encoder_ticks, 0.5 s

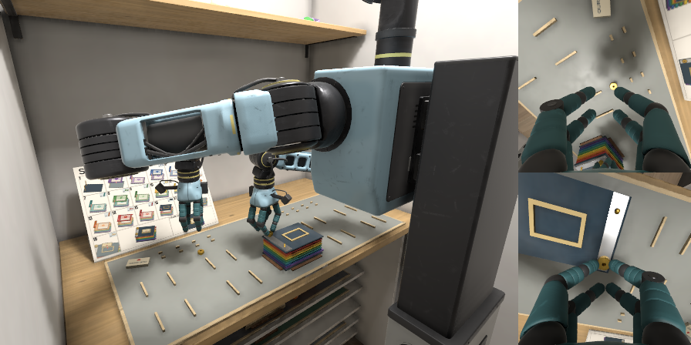R joints 47 3 -73 92 -134 102 153, 358 69 96, -1 0 -100, -26 97 0, 12, tips 19 -15 130, 19 13 130, -19 9 129, -19 -8 128. L joints 75 58 -91 105 -101 79 18, 457 253 127, 0 0 -100, 87 -49 0, 24, tips 18 20 131, 19 -20 131, -19 -20 131, -19 20 131. Torso joints 746. Base. Camera -256 520 501, 78 -55 -29, -58 -81 -1
2579,2078,1215,3100,528,3213,3792,12,19,-15,130,19,13,130,-19,9,129,-19,-8,128,2902,2709,1017,3239,896,2946,2254,24,18,20,131,19,-20,131,-19,-20,131,-19,20,131,746,0,0,2048

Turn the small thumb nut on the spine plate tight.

2608,2079,1192,3106,557,3200,3656,10,19,-15,130,19,13,130,-19,10,129,-19,-7,129,2902,2709,1017,3239,896,2947,2254,24,18,20,131,19,-20,131,-19,-20,131,-19,20,132,746,0,0,2048
